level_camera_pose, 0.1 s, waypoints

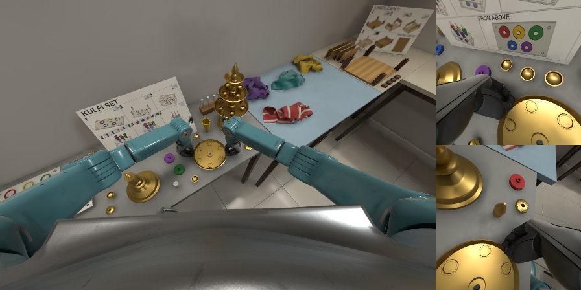R 40 658 358, -55 84 -2, 84 55 3, 0, tips 17 56 118, 24 64 125, 7 63 125. L -124 658 352, 54 84 2, 84 -54 3, 0, tips 17 -55 118, 24 -63 125, 7 -64 125. Base. Head -3 59. Camera 680, 0 85 52, 100 0 0
R510664339445584498584555503000t500500500i500500500m500500500 L469664338554584502584446503000t500500500i500500500m500500500 B500500500 E500500

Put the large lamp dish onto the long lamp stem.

R508657340443582498582557504000t500501499i499492498m499491497 L472657338556583502583444502000t500498499i499508498m500507497
